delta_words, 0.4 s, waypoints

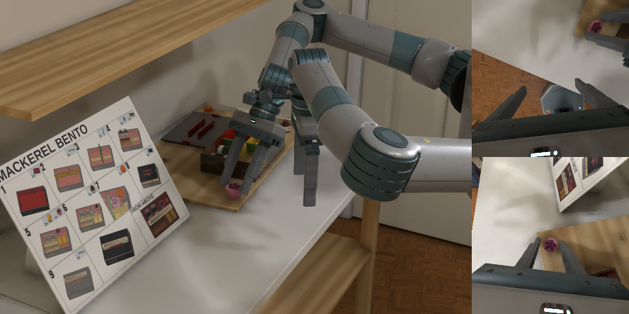R -4 837 1559, -37 84 -40, -73 0 69, 52. L 143 756 1411, 0 100 0, -7 0 100, 128. Base. Camera 880, 0 44 90, 100 0 0

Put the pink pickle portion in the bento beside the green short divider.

R down 3 near 1 tipaway 0 close 19 L right 0 tipaway 0 B500500500
